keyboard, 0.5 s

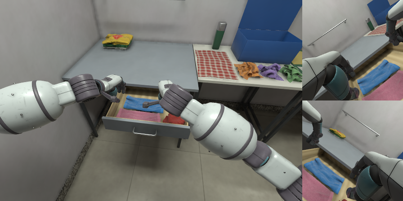R 60 496 523, 1 95 32, 0 -32 95, 29, tips 21 33 153, 30 82 155, 6 82 155. L -161 496 561, 8 95 29, -27 30 -91, 34, tips 22 -31 153, 30 -86 154, 6 -85 155. Base. Head 8 44. Camera 1357, 0 69 72, 100 0 0

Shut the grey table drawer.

R> d3 f2 s19 i5 q1 x17 thumb 0 5 0 index 0 -8 0 middle 0 -9 0 L> x1
